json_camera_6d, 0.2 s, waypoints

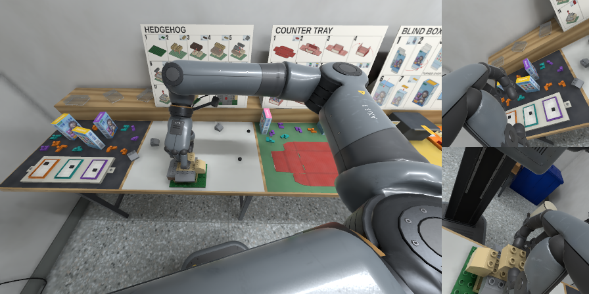R -104 38 466, 0 64 77, -20 75 -63, 14, tips 16 25 108, 26 66 110, 6 45 63, -13 42 57. L -459 -10 252, 1 63 78, 26 75 -61, 22, tips 18 -20 107, 26 -73 109, 6 -44 75, -13 -40 67. Head -14 51. Camera 493, 0 -63 -77
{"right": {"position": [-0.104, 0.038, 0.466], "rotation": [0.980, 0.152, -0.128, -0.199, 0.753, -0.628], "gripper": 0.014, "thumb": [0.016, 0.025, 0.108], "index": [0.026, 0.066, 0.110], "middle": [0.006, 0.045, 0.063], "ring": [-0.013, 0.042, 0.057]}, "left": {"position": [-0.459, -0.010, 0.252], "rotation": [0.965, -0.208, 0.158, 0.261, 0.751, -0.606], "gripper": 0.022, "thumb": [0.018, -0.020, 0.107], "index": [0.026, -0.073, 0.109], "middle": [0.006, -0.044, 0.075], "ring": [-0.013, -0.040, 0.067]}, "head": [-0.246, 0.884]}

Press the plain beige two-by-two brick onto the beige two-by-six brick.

{"right": {"position": [-0.110, 0.041, 0.470], "rotation": [0.979, 0.162, -0.128, -0.206, 0.751, -0.627], "gripper": 0.000, "thumb": [0.019, 0.040, 0.102], "index": [0.025, 0.049, 0.101], "middle": [0.006, 0.045, 0.063], "ring": [-0.013, 0.042, 0.057]}, "left": {"position": [-0.459, -0.010, 0.252], "rotation": [0.966, -0.207, 0.158, 0.260, 0.751, -0.606], "gripper": 0.022, "thumb": [0.018, -0.020, 0.107], "index": [0.026, -0.072, 0.109], "middle": [0.006, -0.044, 0.074], "ring": [-0.013, -0.040, 0.067]}, "head": [-0.246, 0.884]}
